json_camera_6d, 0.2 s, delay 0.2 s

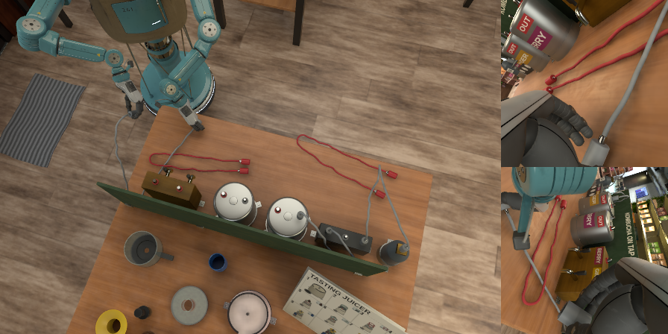R -472 -218 1598, -27 70 66, 78 56 -28, 17, tips 15 31 124, 21 63 125, 4 63 125. L -242 -194 1774, 21 20 96, -58 -76 29, 38, tips 15 -20 124, 21 -73 126, 4 -73 125. Base. Camera 2409, -5 -32 -94
{"right": {"position": [-0.472, -0.218, 1.598], "rotation": [0.570, -0.435, 0.697, 0.776, 0.565, -0.282], "gripper": 0.017, "thumb": [0.015, 0.031, 0.124], "index": [0.021, 0.063, 0.125], "middle": [0.004, 0.063, 0.125]}, "left": {"position": [-0.242, -0.194, 1.774], "rotation": [-0.784, 0.619, 0.047, -0.583, -0.760, 0.286], "gripper": 0.038, "thumb": [0.015, -0.020, 0.124], "index": [0.021, -0.073, 0.126], "middle": [0.004, -0.073, 0.125]}, "base": [0.000, 0.000, 0.000]}

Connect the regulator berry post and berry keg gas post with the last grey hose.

{"right": {"position": [-0.472, -0.218, 1.598], "rotation": [0.570, -0.434, 0.697, 0.775, 0.565, -0.283], "gripper": 0.002, "thumb": [0.022, 0.078, 0.096], "index": [0.020, 0.030, 0.108], "middle": [0.005, 0.045, 0.117]}, "left": {"position": [-0.241, -0.191, 1.783], "rotation": [-0.784, 0.619, 0.045, -0.583, -0.760, 0.288], "gripper": 0.036, "thumb": [0.015, -0.023, 0.124], "index": [0.021, -0.070, 0.126], "middle": [0.004, -0.071, 0.125]}, "base": [0.000, 0.000, 0.000]}
